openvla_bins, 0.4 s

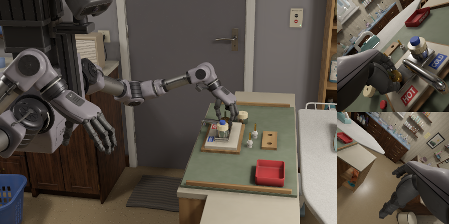R -191 74 1135, 4 92 40, 98 5 -21, 96, tips 15 -12 123, 26 105 124, 5 106 125, -16 106 122, -40 102 103. L 245 29 2041, 4 92 40, -87 -17 47, 30, tips 15 -24 124, 23 -70 125, 5 -69 125, -11 -40 63, -27 -38 56. Base. Camera 927, -4 -92 -40

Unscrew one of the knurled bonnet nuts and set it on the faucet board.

128 128 128 128 128 128 255 128 128 128 128 128 128 128 128 128 128 128 128 128 128 128 128 127 128 127 112 121 41 128 126 127 128 129 128 128 129 128 128 127 125 128 127 126 128 128 128
